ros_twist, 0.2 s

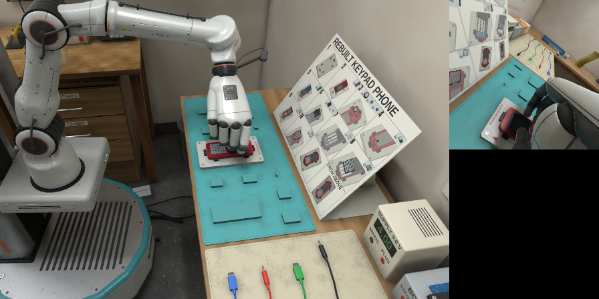R 637 -100 31, 1 -3 -100, 13 -99 3, 13, tips 25 42 154, 25 91 156, 9 61 105, -14 57 94, -30 55 84. Base. Camera 564 -819 704, 4 72 -69, 100 -4 2

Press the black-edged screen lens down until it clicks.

twist: {linear: {x: 0.000, y: 0.000, z: 0.000}, angular: {x: 0.00, y: 0.00, z: 0.00}}
gripper: {position: 0.015}
thumb: {thumb_x: 0.000, thumb_y: 0.000, thumb_z: 0.000}
index: {index_x: 0.000, index_y: 0.000, index_z: 0.000}
middle: {middle_x: 0.000, middle_y: 0.000, middle_z: 0.000}
ring: {ring_x: 0.000, ring_y: 0.000, ring_z: 0.000}
little: {little_x: 0.000, little_y: 0.000, little_z: 0.000}
cmd_vel: {linear: {x: 0.000, y: 0.000}, angular: {z: 0.00}}
